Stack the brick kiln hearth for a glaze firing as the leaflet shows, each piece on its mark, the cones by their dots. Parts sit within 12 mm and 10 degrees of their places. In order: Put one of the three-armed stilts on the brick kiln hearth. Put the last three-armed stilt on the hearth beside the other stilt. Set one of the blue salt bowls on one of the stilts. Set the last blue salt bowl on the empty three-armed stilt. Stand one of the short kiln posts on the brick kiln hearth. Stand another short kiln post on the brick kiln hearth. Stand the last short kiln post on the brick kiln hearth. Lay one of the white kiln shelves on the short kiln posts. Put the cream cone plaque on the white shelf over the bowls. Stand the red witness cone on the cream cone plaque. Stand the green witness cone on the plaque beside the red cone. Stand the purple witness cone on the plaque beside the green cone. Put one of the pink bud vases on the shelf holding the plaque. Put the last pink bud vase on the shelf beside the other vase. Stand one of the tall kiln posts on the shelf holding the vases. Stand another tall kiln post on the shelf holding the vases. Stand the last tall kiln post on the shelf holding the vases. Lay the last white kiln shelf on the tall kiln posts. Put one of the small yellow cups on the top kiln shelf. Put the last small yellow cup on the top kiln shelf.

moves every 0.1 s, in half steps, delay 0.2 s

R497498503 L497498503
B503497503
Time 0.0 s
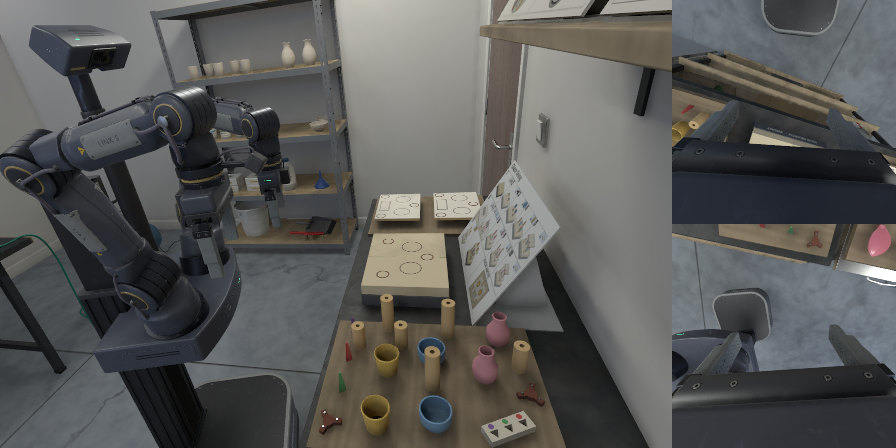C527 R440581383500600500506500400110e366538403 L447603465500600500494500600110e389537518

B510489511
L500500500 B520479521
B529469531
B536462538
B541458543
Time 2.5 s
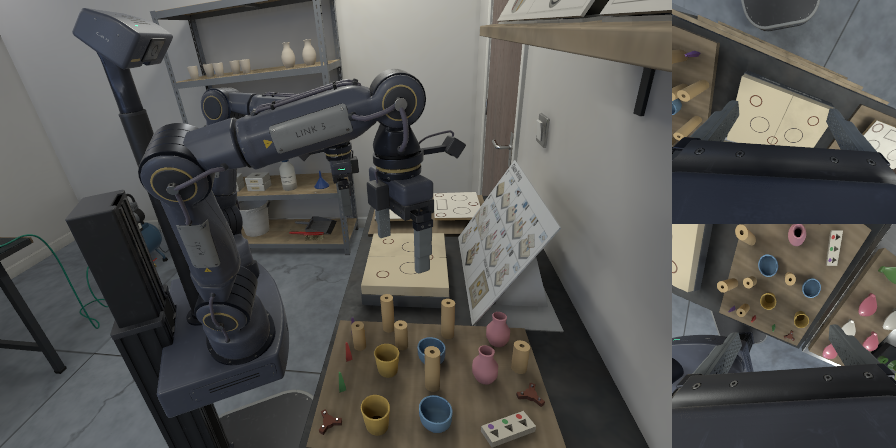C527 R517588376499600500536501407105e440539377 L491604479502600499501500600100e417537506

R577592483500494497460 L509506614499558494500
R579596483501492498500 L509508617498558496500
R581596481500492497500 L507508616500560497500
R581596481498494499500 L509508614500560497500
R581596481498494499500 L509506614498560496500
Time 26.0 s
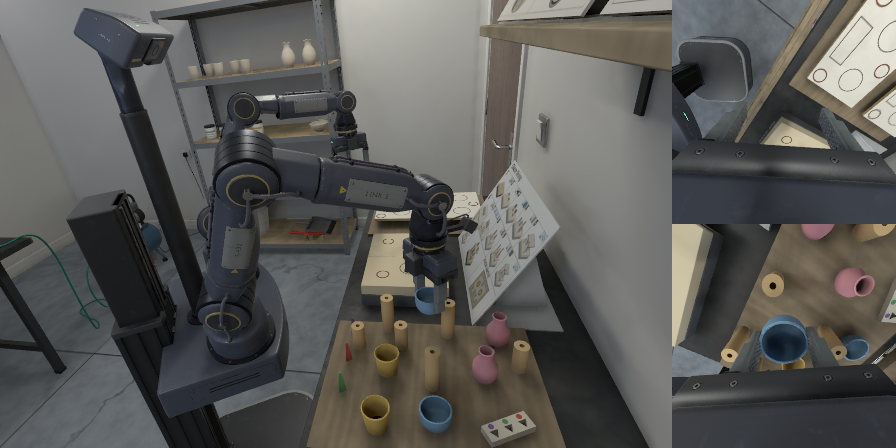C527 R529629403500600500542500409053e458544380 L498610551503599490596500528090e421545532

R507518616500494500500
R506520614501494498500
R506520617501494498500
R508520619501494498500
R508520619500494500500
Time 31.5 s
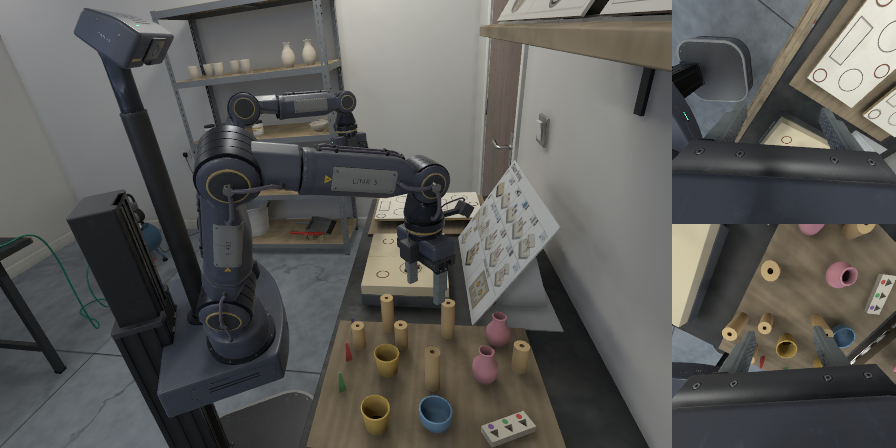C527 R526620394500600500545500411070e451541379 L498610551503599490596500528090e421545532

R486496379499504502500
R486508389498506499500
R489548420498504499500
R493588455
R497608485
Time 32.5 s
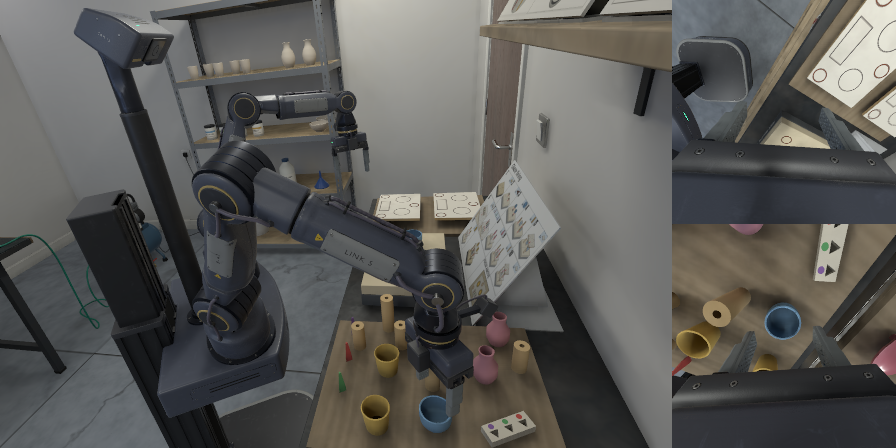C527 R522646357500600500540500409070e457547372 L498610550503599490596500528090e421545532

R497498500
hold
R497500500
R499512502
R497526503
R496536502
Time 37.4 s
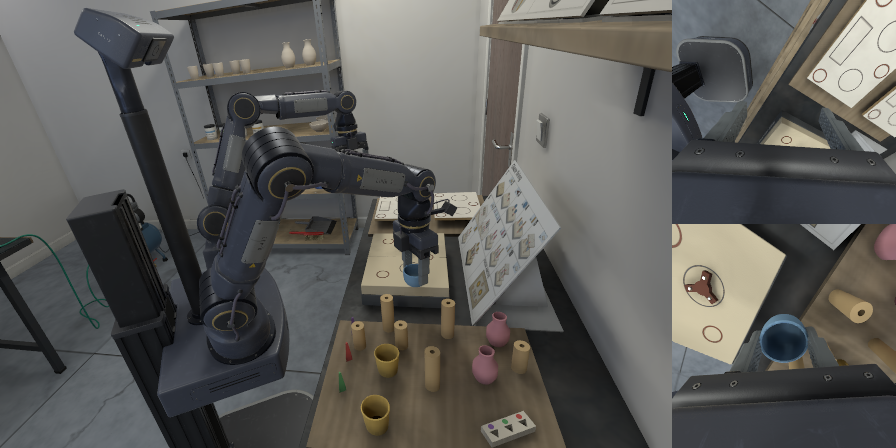C527 R528635437499600499540500408052e470547392 L498610551503599490596500528090e421545532

R506512604e543528557
R503508583
R502506554
R499502526
hold
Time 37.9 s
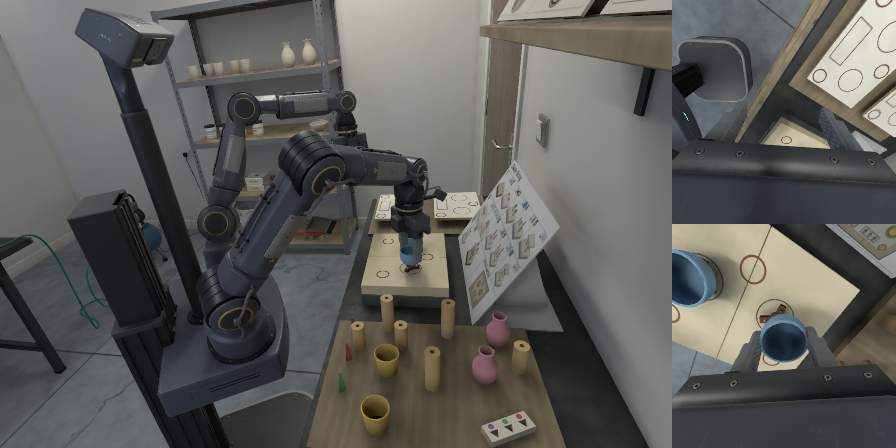C527 R529639460499600499540500408052e480553406 L498610551503599490596500528090e421545532

hold
R500498497
R500500497
R500512497
R500522497
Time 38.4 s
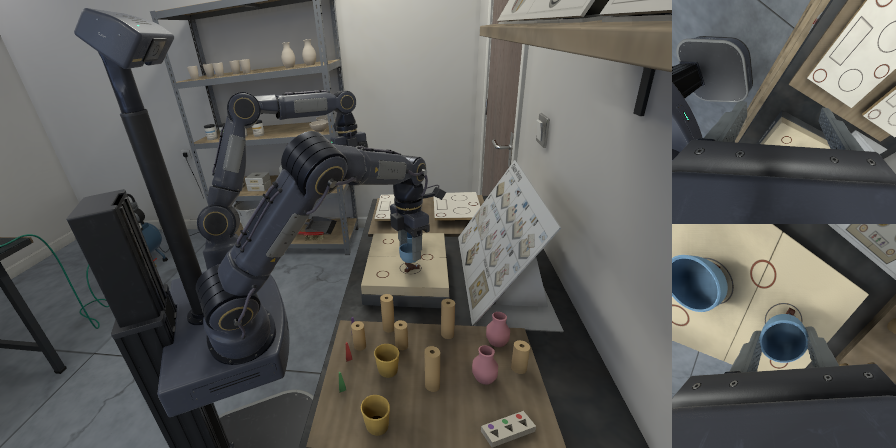C527 R529639462500600500540500408052e480553407 L498610551503599490596500528090e421545532

R500522497
R500514500501500498518
R498508499
hold
R498498499
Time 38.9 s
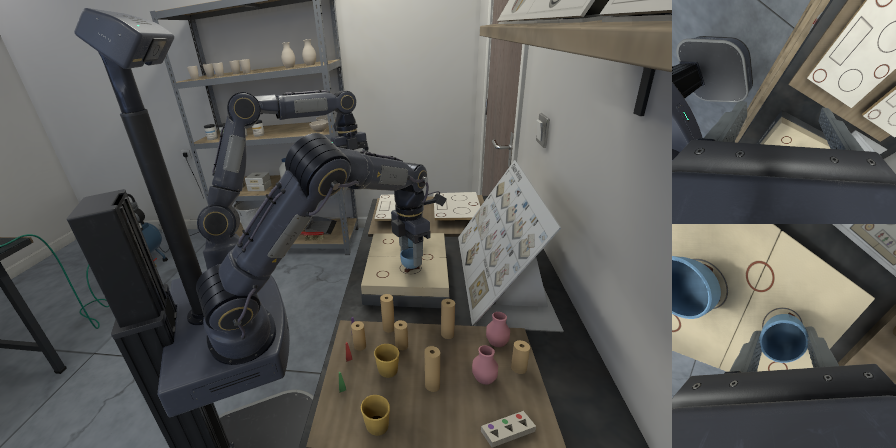C527 R530643461500600500540500408052e481554407 L498610551503599490596500528090e421545532

hold
hold
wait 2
R498478499
R498454499
R495426493
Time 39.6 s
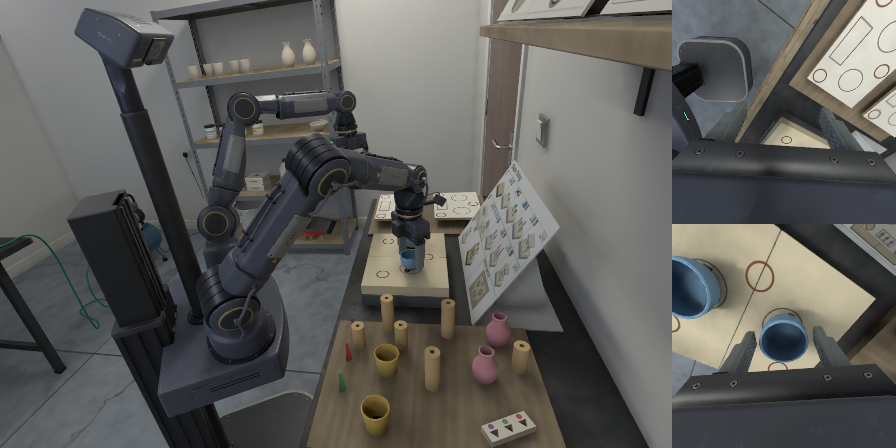C527 R530643461500600500540500408070e481554407 L498610551503599490596500528090e421545532

R493412481
R485420446
R477442413500498500473
R471454392
R469462388
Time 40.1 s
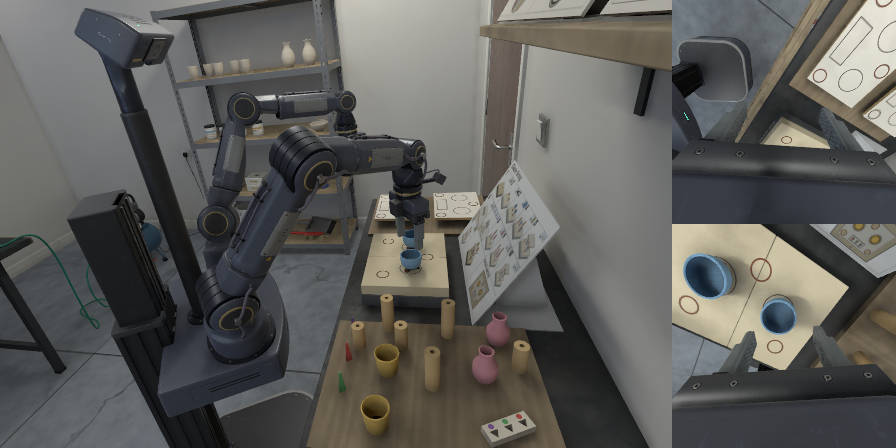C527 R528626457500600500540500408070e474549402 L498610551503599490596500528090e421545532

R469464388
R469464391
R469464391
R471468392
R471486395
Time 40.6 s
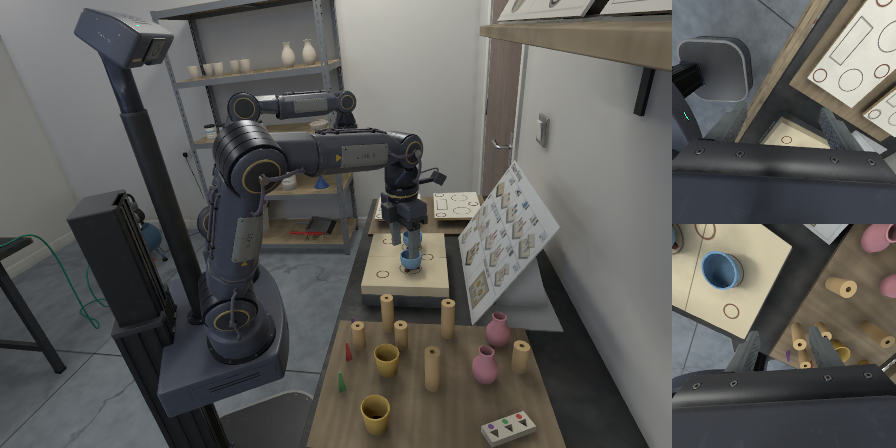C527 R520615425501600501541501409046e452541383 L498610551503599490596500528090e421545532

R473512407
R482556438
R492594475
R498610496
R498604499
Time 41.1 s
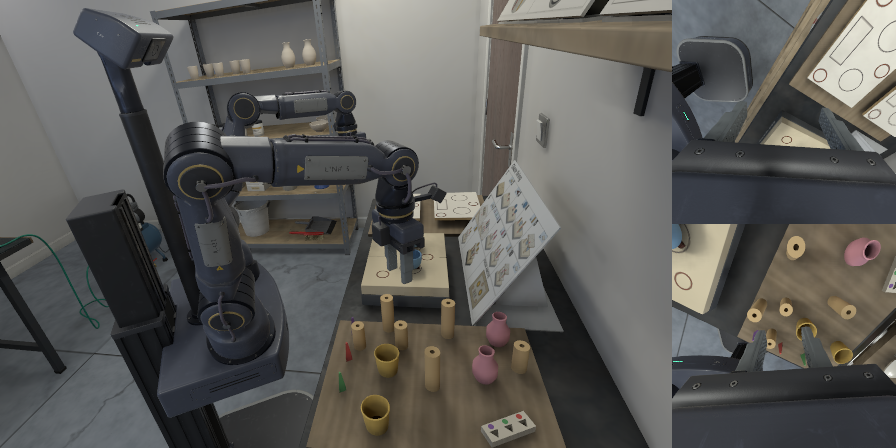C527 R514620403500600501541501409043e444539379 L497610551503599490596500528090e421545532

R496580499
R497552500
R497526500
hold
hold
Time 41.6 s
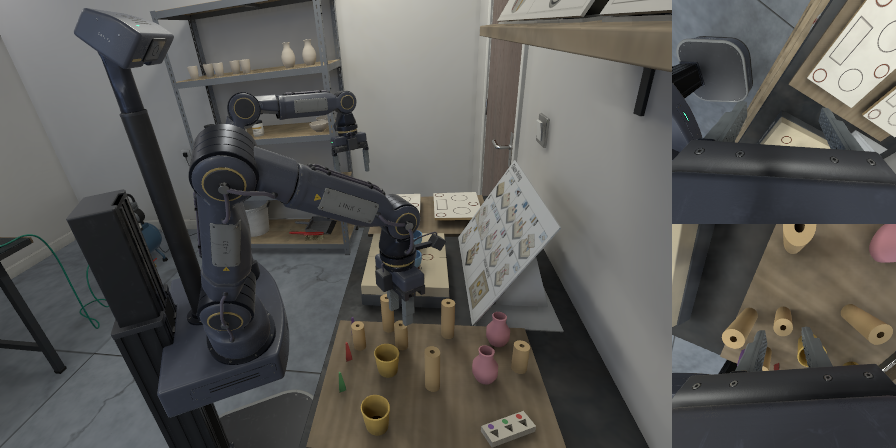C527 R514640403500600500541500409043e451541380 L498610551503599490596500528090e421545532

R497516500
R496534502497502500500
R497544500
R499542502500500500500
R498534499
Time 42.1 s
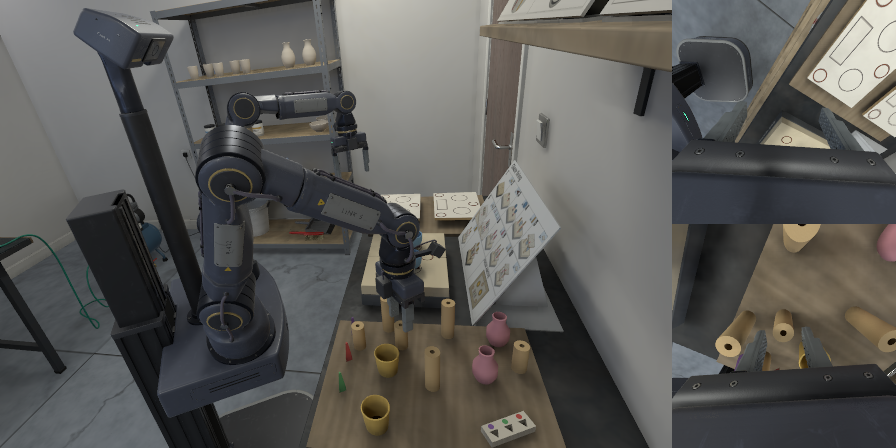C527 R514646403500600499540499408043e455542381 L498610551503599490596500528090e421545532

R498524499
R498510499
hold
hold
R497498500500500500474
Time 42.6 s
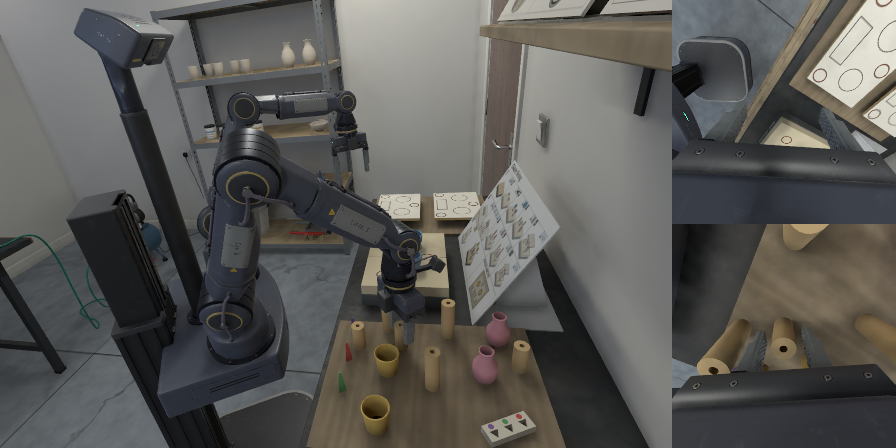C527 R514653403500600500540500408043e459544381 L498610551503599490596500528090e421545532

hold
hold
hold
hold
hold
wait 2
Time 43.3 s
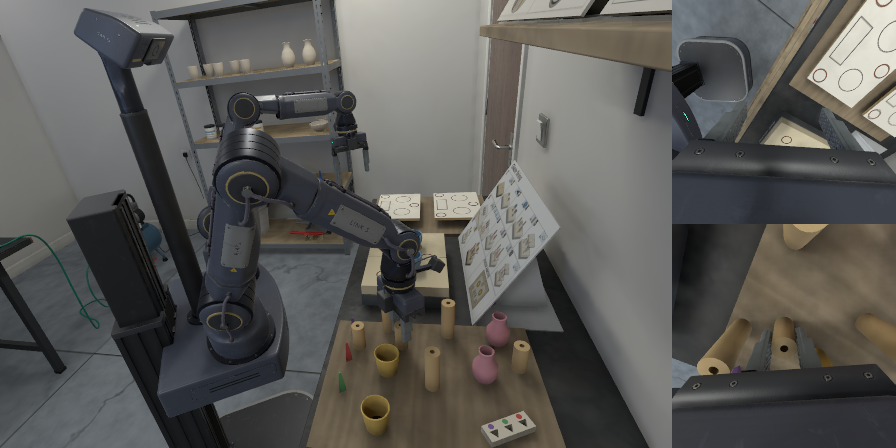C527 R514653404500600500540500408028e459544381 L498610551503599490596500528090e421545532

R498476499
R497448500
R499414502
R499392504
R499384517500498500500
R499388536500496500500
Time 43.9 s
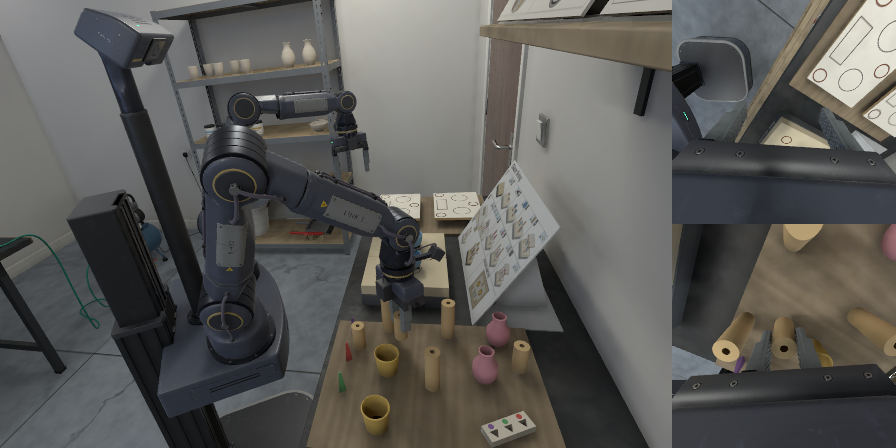C527 R514640404500600500540500408028e450541380 L498610551503599490596500528090e421545532

R502420569500492500500
R505462600500490500500
R507494623500488500500
R506512627500488500500
R504520626500486500500
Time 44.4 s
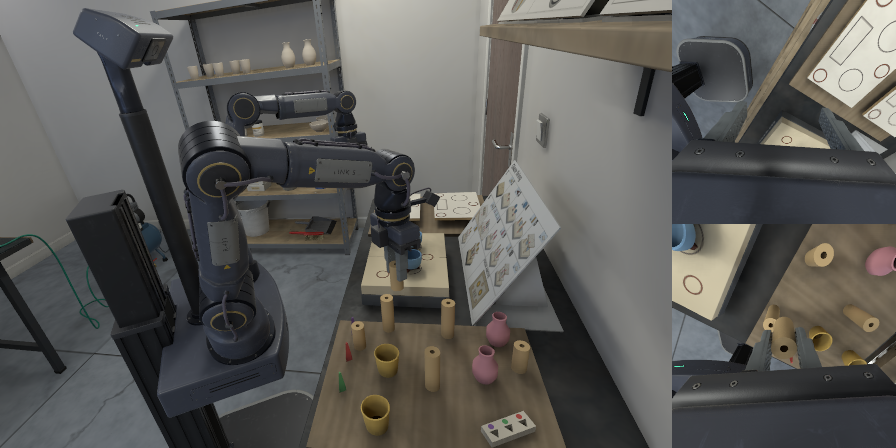C527 R515620420500600499545499411028e452540383 L498610551503599490596500528090e421545532

R504520626500486500500e571522552
R504520623501488498500
R504522623503488500500
R505520624503486500500
R505520624501486498500
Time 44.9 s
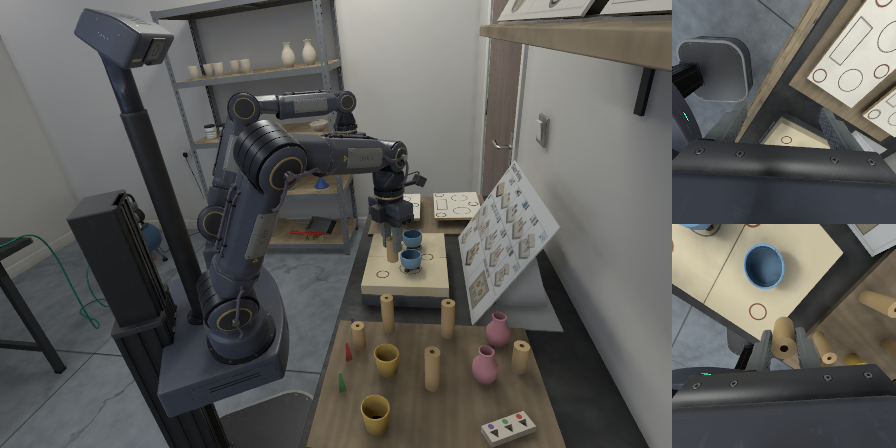C527 R517625450500600499554499416028e466544395 L498610551503599490596500528090e421545532

R505520624501488498500
R504520623500488500500
R505522619500488500500
R504524608501488498500
R503528578501492498500
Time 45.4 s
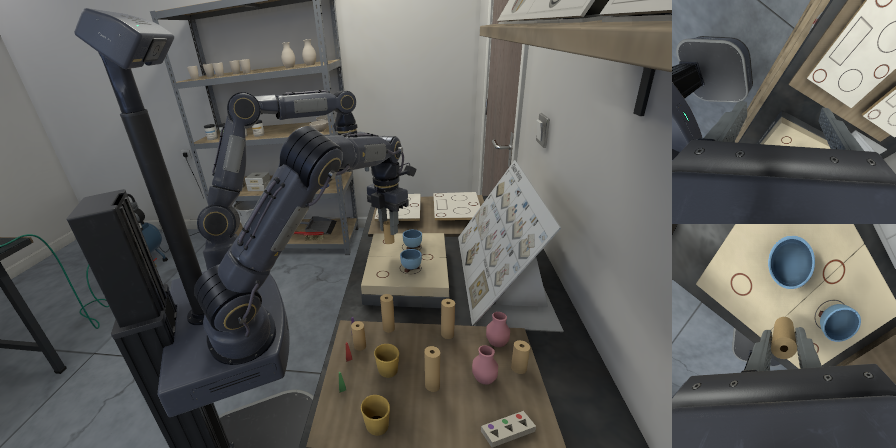C527 R518631486499600499565499424028e481556423 L498610551503599490596500528090e421545532

R502528544501496498500
R501518514501498498500
hold
hold
R500498497
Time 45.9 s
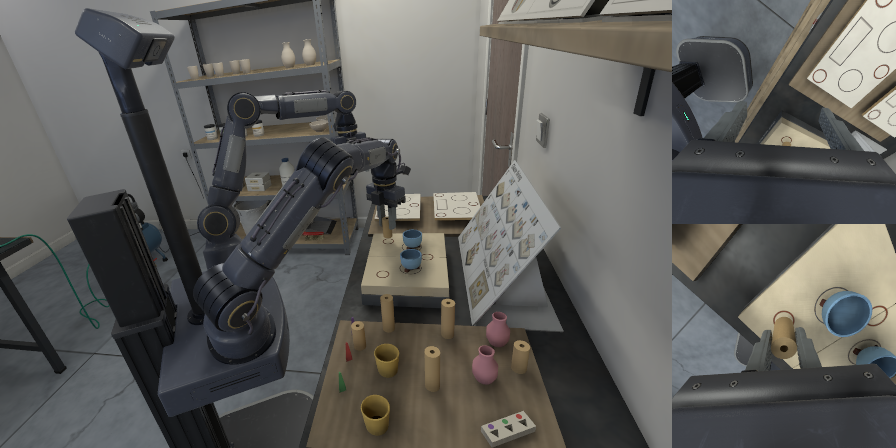C527 R519637501500600499569499427028e483563433 L498610551503599490596500528090e421545532

R500500497
R500510497
R499520494502500501500
R501522496
R501514496502500501515
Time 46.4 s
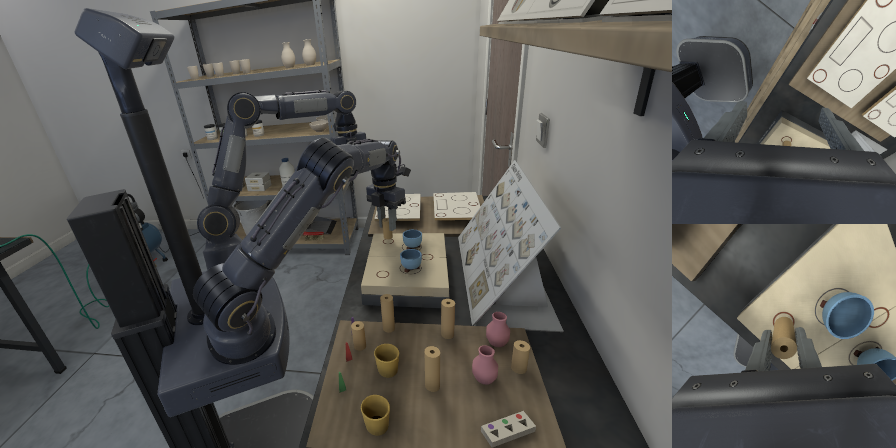C527 R519640501500600499569500427028e483563433 L498610551503599490596500528090e421545532

hold
R497500497
hold
hold
hold
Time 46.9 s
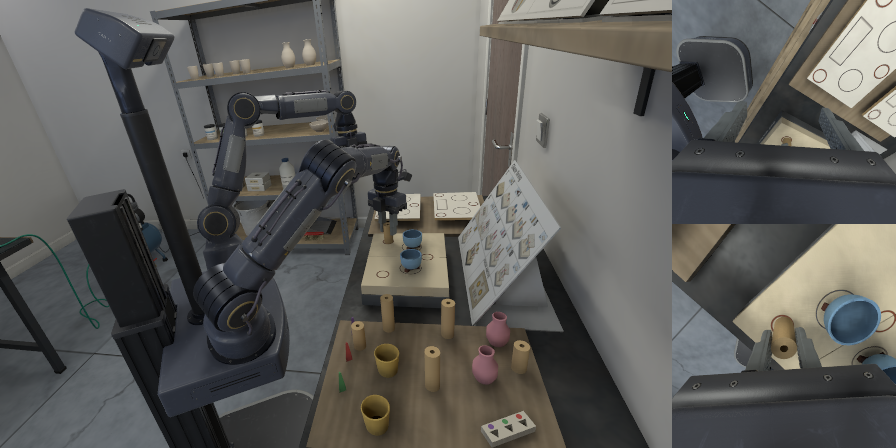C527 R519642500499600500569500427041e484564433 L498610551503599490596500528090e421545532

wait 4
R500498497
hold
hold
R498500496
hold
R498494499
R498476499
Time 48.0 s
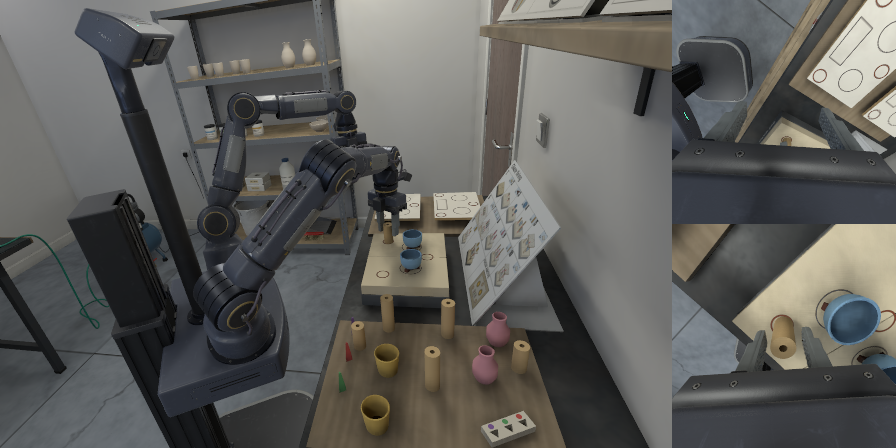C527 R520642500499600500569500427043e484564433 L498610551503599490596500528090e421545532

R498454499
R498422496
R502404488
R516424453500504500500
R532464415500508500500e503478437
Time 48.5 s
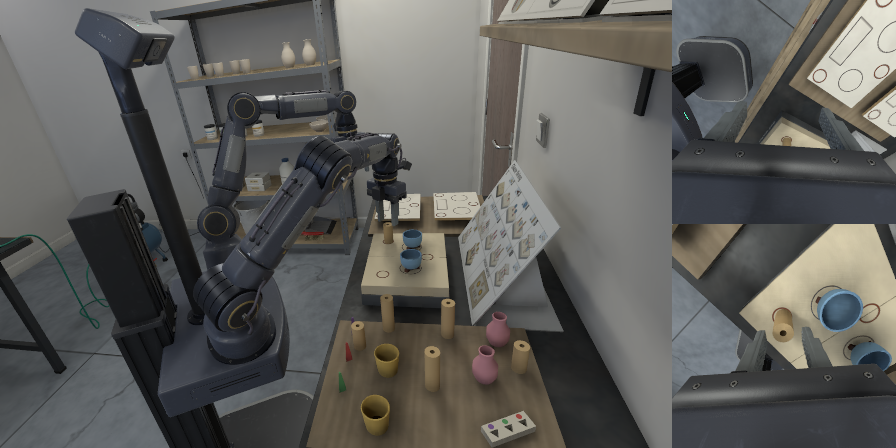C527 R520627499500600500569500427043e481560431 L498610551503599490596500528090e421545532

R544494391500510500500e509482421
R547508385500510500500
R545514384498508499500
R544514385498508499500
R544514385500510500500
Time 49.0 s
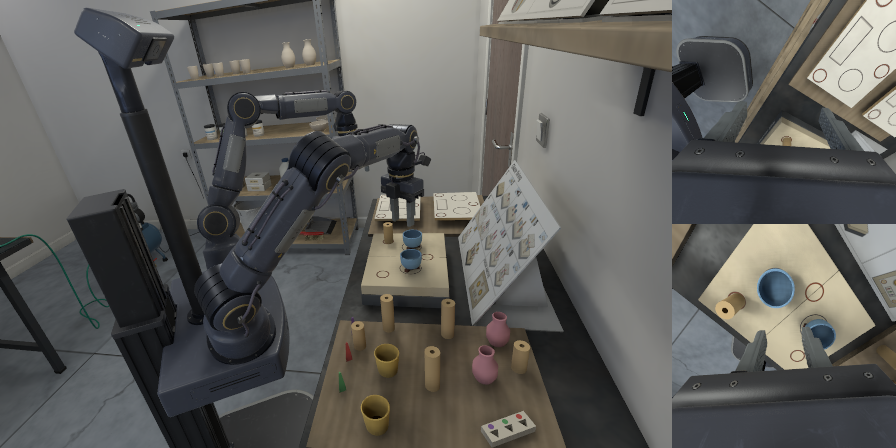C527 R531625474500600500563500422043e481555413 L498610551503599490596500528090e421545532

R544514388500510500500
R545514387500510500500
R545514387500510500500
R544514388500510500500
R547514385498510499500
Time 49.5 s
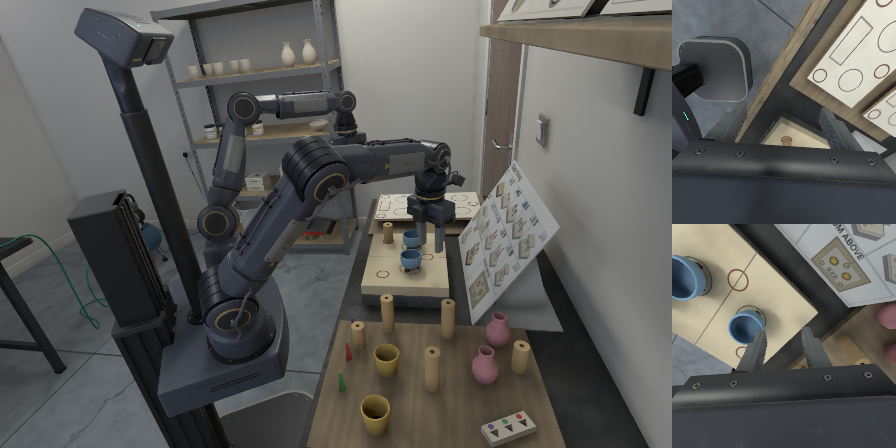C527 R541628447500600500557500418043e481554401 L498610551503599490596500528090e421545532

R546514389498508499500
R544514388500508500500
R543514390500510500500e515524460
R544514388498510499500
R545516387498510499500
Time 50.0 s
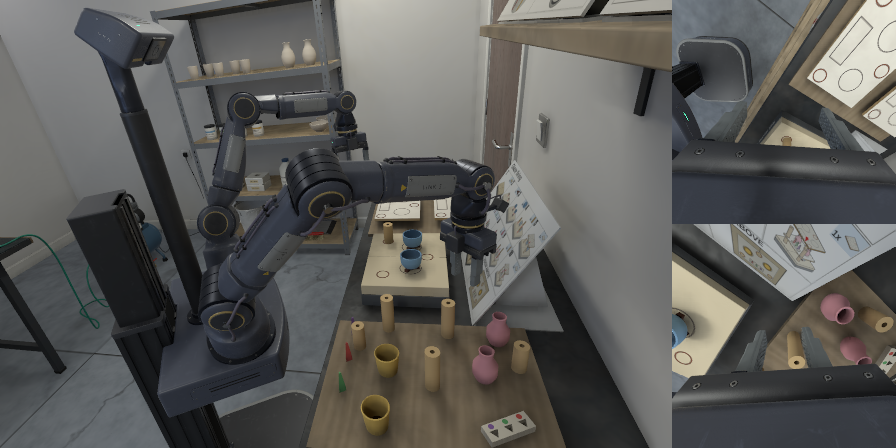C527 R555633415500600500549500413043e483558388 L498610551503599490596500528090e421545532

R544516388500510500500
R540514396501510498500
R539516400500508497500
R527522431498506499500
R514528465
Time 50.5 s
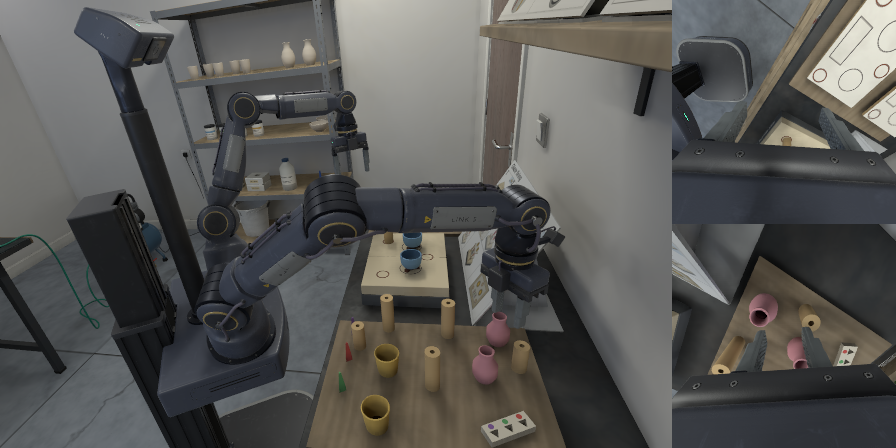C527 R566637389500600501542501409043e488565382 L498610551503599490596500528090e421544532

R503520490
hold
hold
hold
hold
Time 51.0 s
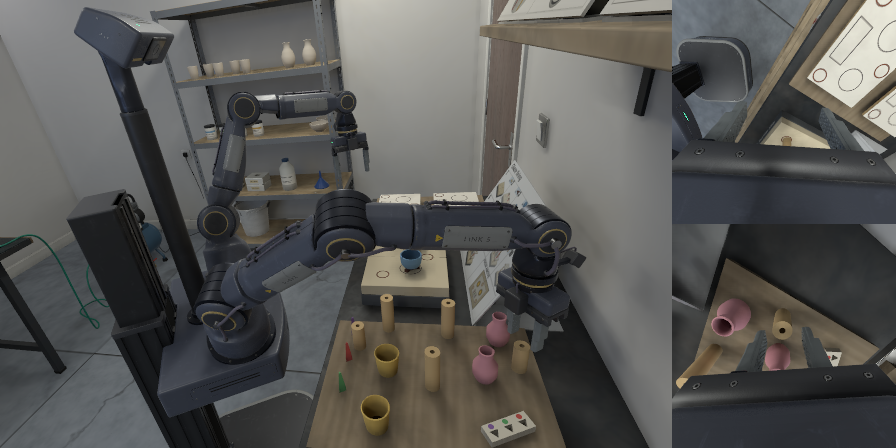C527 R569642382500600500540500408043e491570380 L498610550503599490596500528090e421544532

hold
hold
R497496503
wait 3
R497516500
R496534499
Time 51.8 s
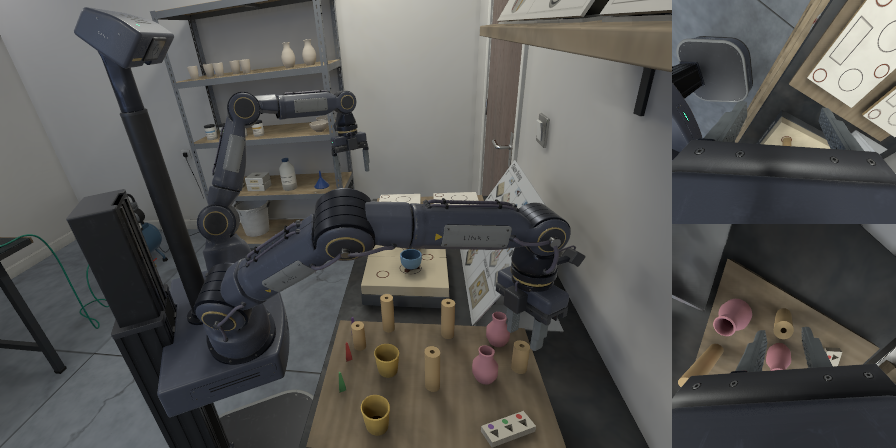C527 R569641382500600500540500408043e491570380 L498610551503599490596500528090e421544532

R496544499
R497542500
R497534500
R497522500
R497510500500500500500
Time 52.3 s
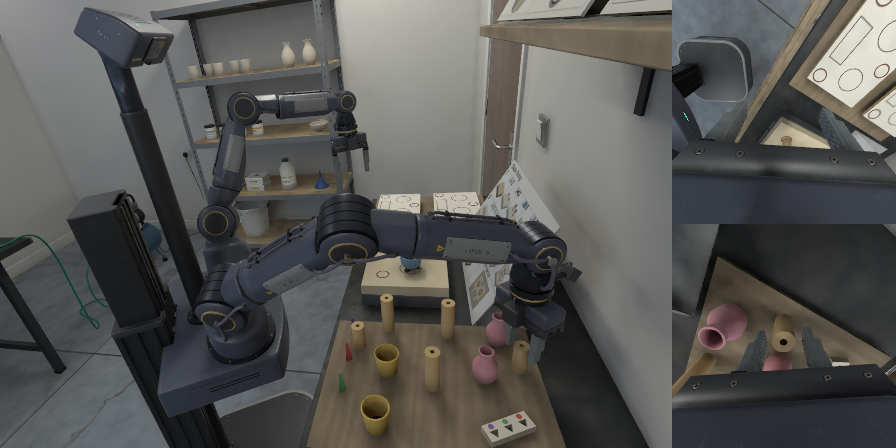C527 R569651382500600500540500408043e492573379 L498610550503599490596500528090e421544532

hold
hold
R497498500500500500474
hold
hold
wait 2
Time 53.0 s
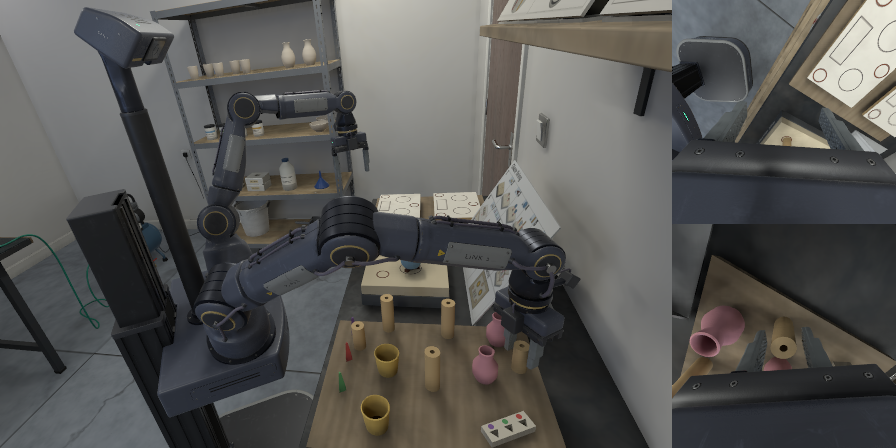C527 R568653382500600500540500408038e493573379 L498610550503599490596500528090e421544532

hold
hold
hold
R497474500
R497448503
R495414512
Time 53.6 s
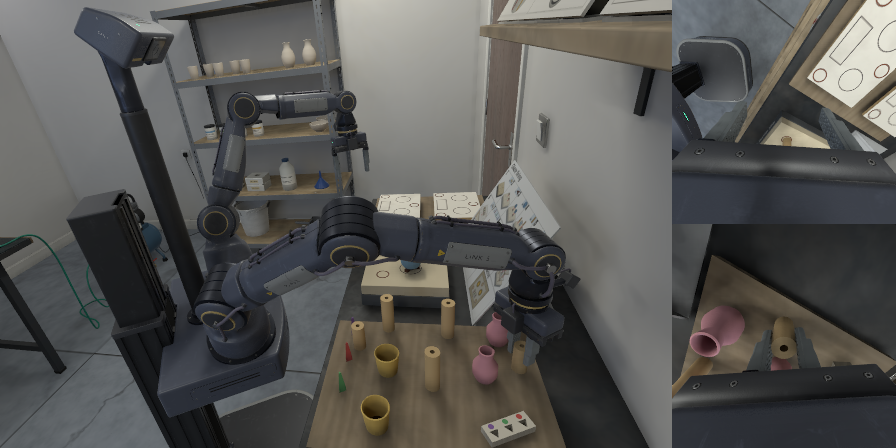C527 R568652382500600500540500408026e492573379 L498610550503599490596500528090e421544532

R491398524
R484392547
R477412572
R470444598
R466478612
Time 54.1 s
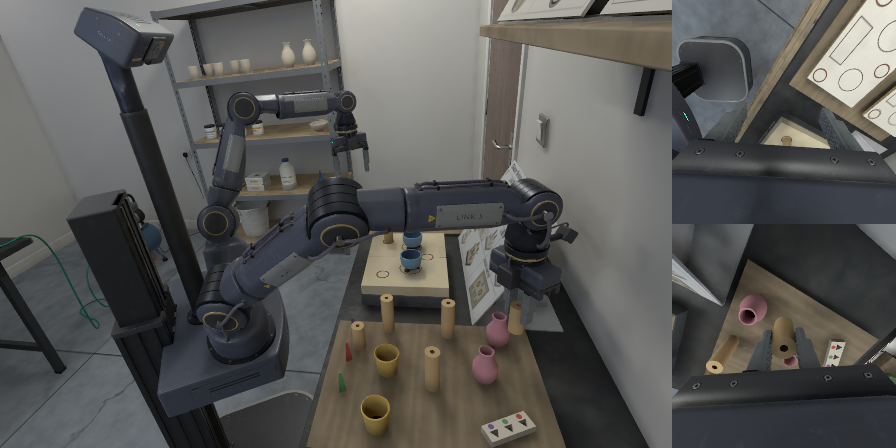C527 R566628391500600500540500408026e487564384 L498610550503599490596500528090e421544532

R465502622e491484532
R465514620
R464520621
R463520623
R464520621
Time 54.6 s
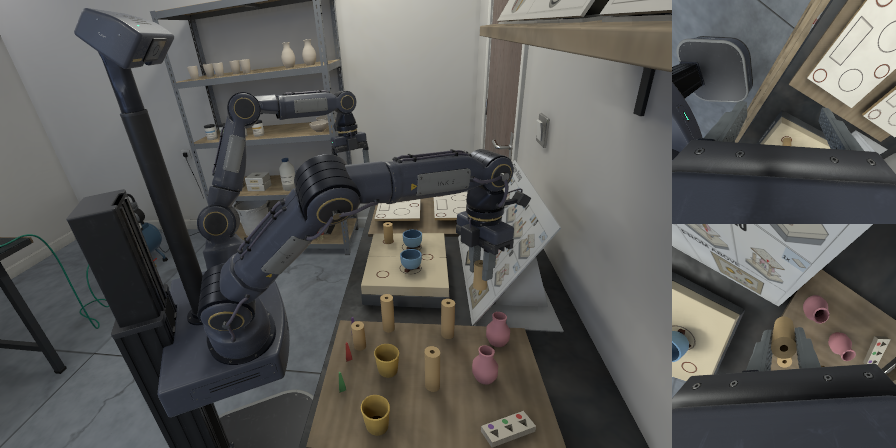C527 R557628422500600500540500408026e485559393 L498610551503599490596500528090e421545532

R466520618
R465520620
R465518617
R465518617
R468518606
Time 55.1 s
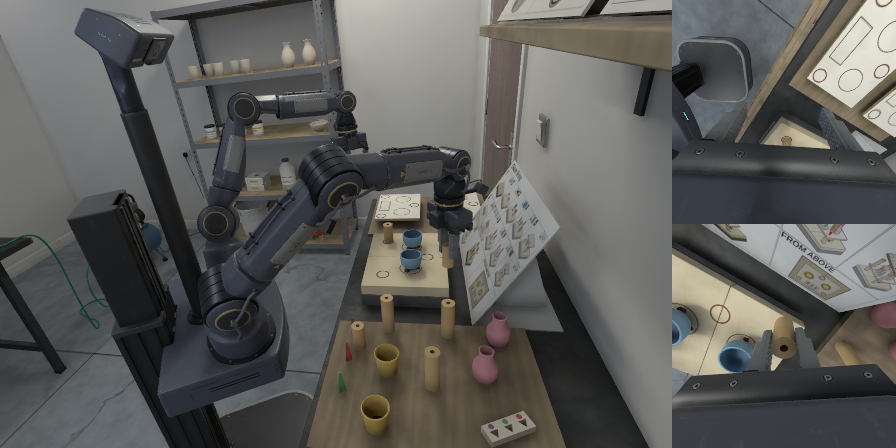C527 R549634454500600500540500408026e487560408 L498610551503599490596500528090e421545532

R475514583
R482510556
R491502526
hold
hold
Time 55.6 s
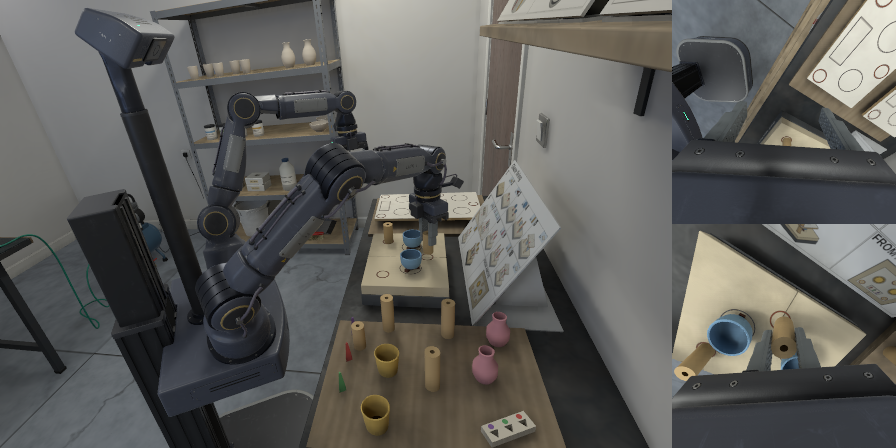C527 R543637473500600500540500408026e488563419 L498610551503599490596500528090e421545532

hold
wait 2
R498500496
hold
R498498496
hold
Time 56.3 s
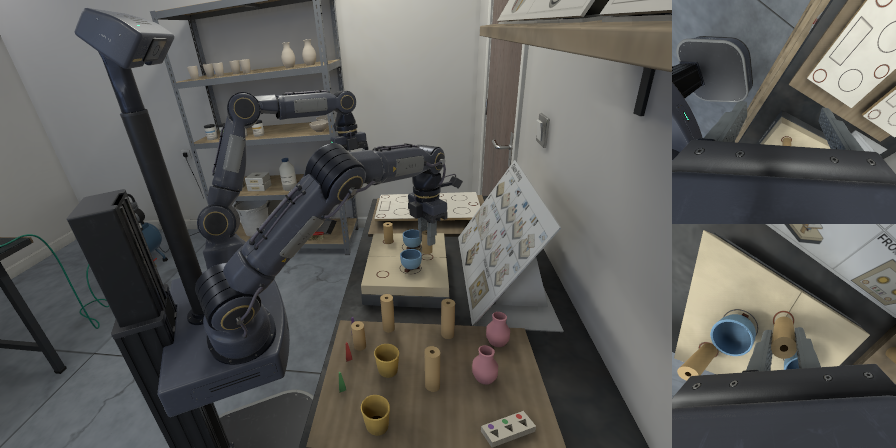C527 R543637473500600500540500408026e488563419 L498610551503599490596500528090e421545532

hold
R498512499
R497522500
R497524500
R498514499501500498517
R498508499
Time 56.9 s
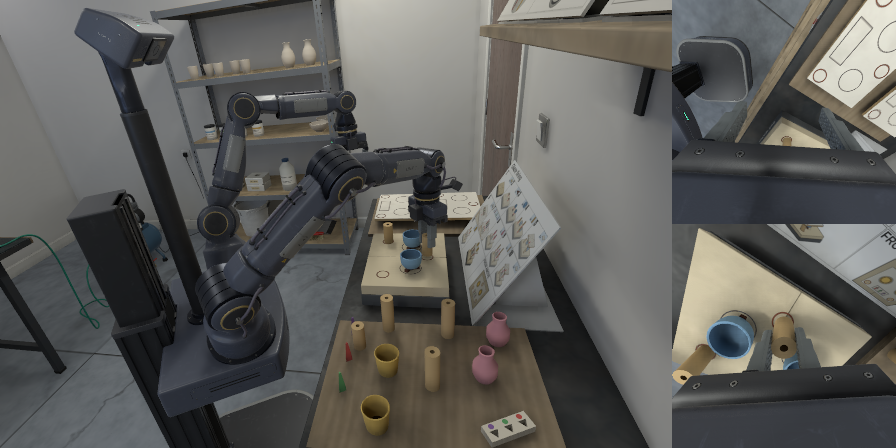C527 R543640473500600500540500408026e489563419 L498610551503599490596500528090e421545532

hold
hold
hold
hold
hold
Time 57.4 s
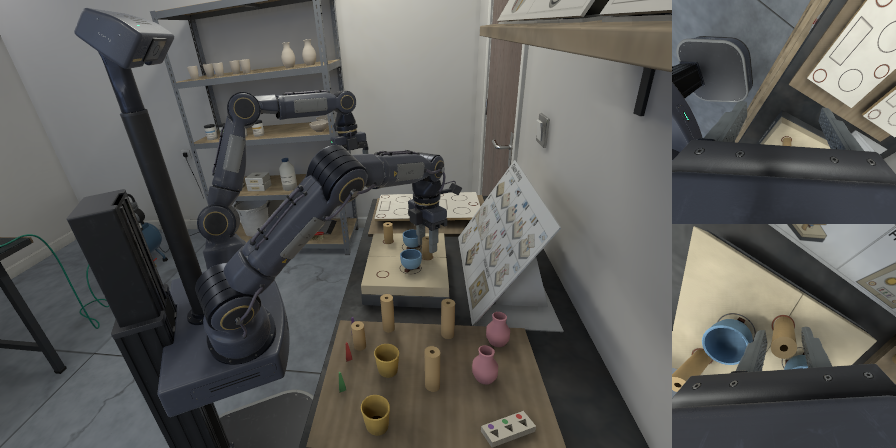C527 R543642473500600500540500408043e489564419 L498610551503599490596500528090e421545532

hold
R498478499
R497454497
R492426494500498500500e491486489
R486416483500496500500
R464442452500490500500
R441478424500484500500
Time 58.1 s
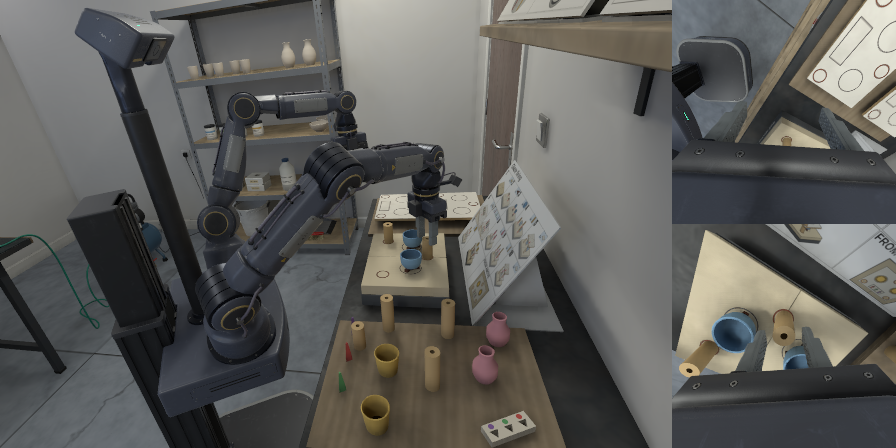C527 R542631472500600500541500409043e486560416 L498610551503599490596500528090e421545532

R428502406499480502500
R425508403499480502500
R426512407500480500500
R426512407502480501500
R426510407500478503500
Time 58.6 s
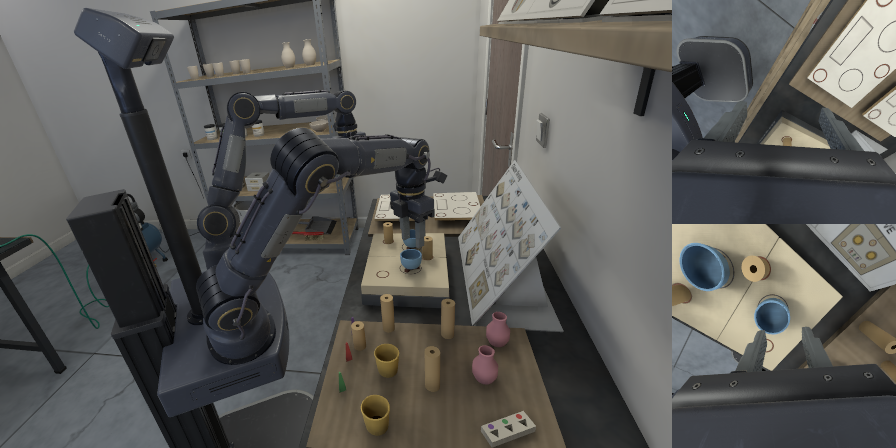C527 R527628452501600500554500416043e471547396 L498610551503599490596500528090e421545532

R426510407499478502500
R426510407499480502500
R426510407500480500500
R425512406500480500500
R426514407499480502500
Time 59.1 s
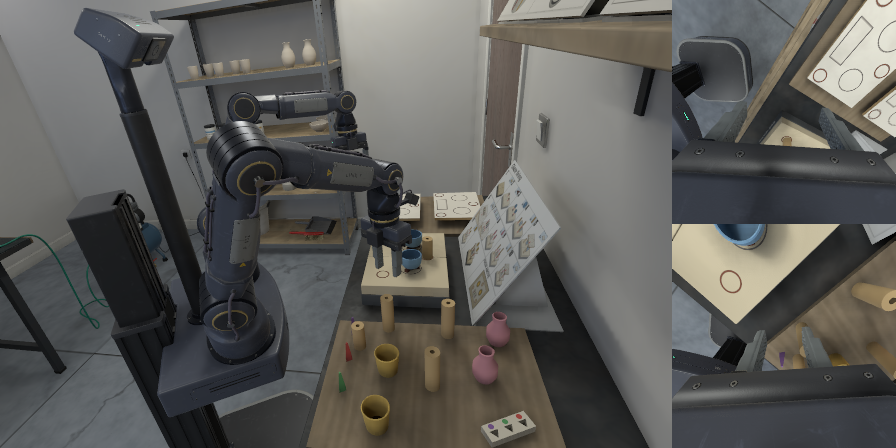C527 R508631428500600500569500428043e449540381 L498610551503599490596500528090e421545532

R434520416499482502500
R444528430499484502500
R466538456500490500500
R487538484
R497526497
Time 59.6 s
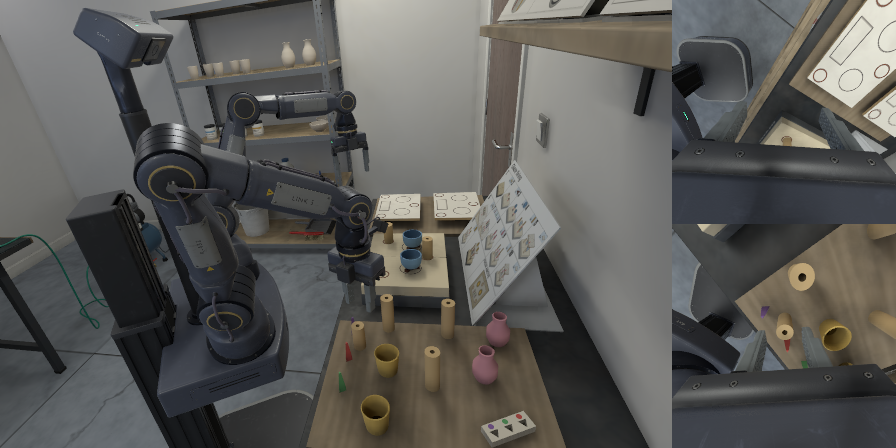C527 R492636408500600500580500439043e432538377 L497610551503599490596500528090e421545532

hold
hold
hold
hold
hold
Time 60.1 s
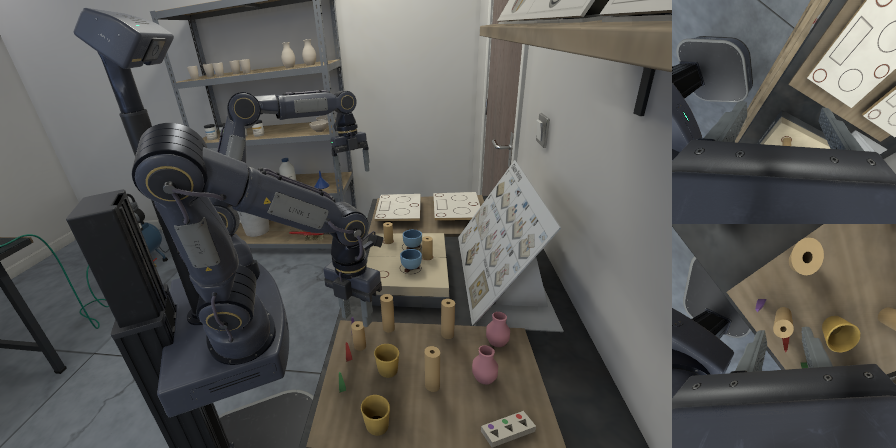C527 R491641406500600501580500441043e433538377 L498610551503599490596500528090e421545532

R499498502
R500500503
hold
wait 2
R497514497498500499500
R497532497
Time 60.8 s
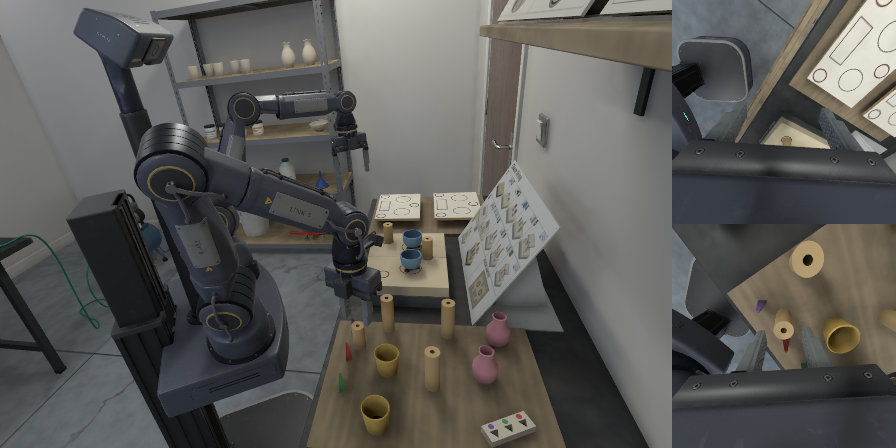C527 R491642406500600500580500441043e433538377 L498610551503599490596500528090e421545532

R498544499
R498542499
R498534499
R497522500
R497510500
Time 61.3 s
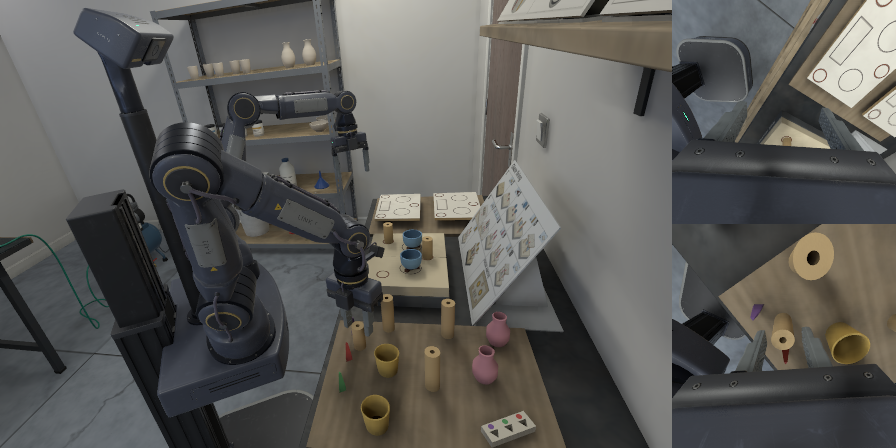C527 R491650406500600500580500441043e441539378 L498610551503599490596500528090e421545532

hold
hold
R498498499500500500474
hold
hold
hold
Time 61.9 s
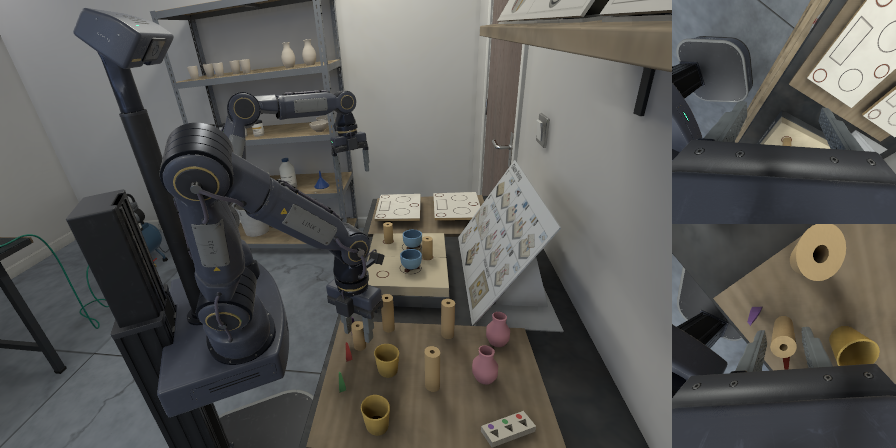C527 R491653406500600500580500441043e442539378 L498610551503599490596500528090e421545532

hold
hold
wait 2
R500478500
R500452500
R499420502
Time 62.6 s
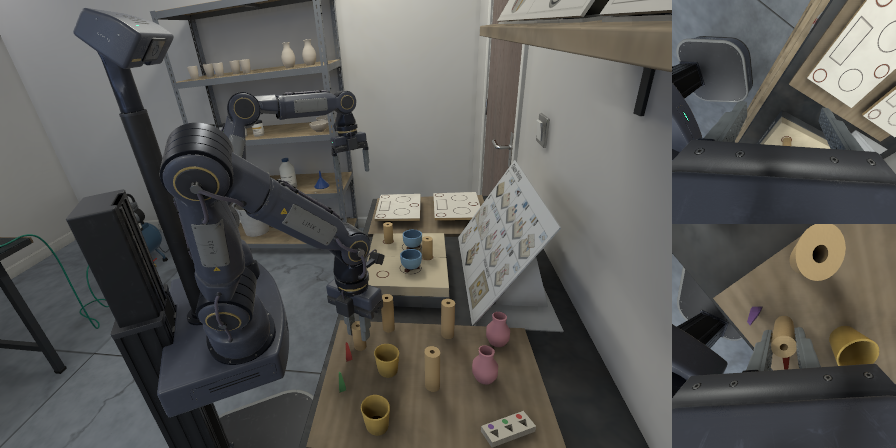C527 R491652406500600500580500441026e441539378 L498610551503599490596500528090e421545532

R501404511
R516424547
R530462585
R541492610
R543506614
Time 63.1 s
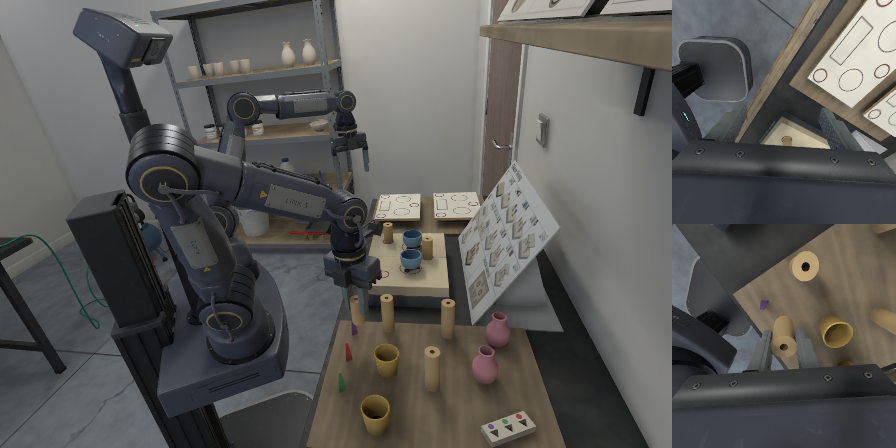C527 R492635409501600500580499440026e432538377 L497609550503599490596500528090e421545532

R542510616
R538510613
R538510610
R536510603
R529508581
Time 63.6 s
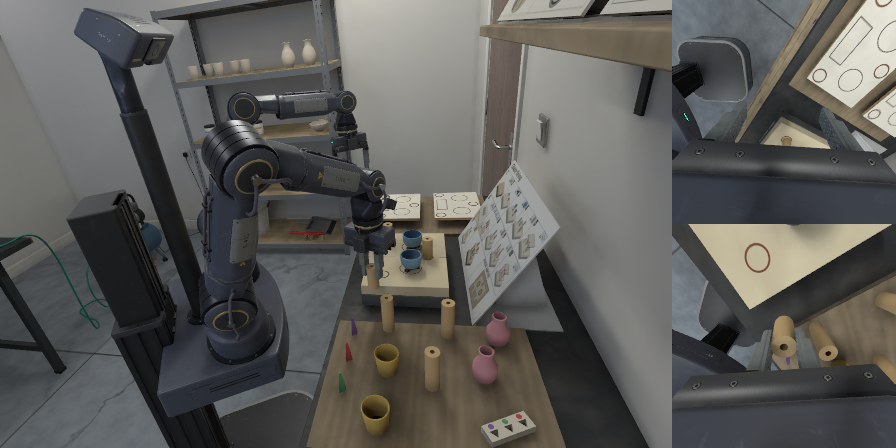C527 R505636442500600499580500441026e462543389 L498610551503599490596500528090e421545532

R519506555
R511502525
R502500507
hold
hold
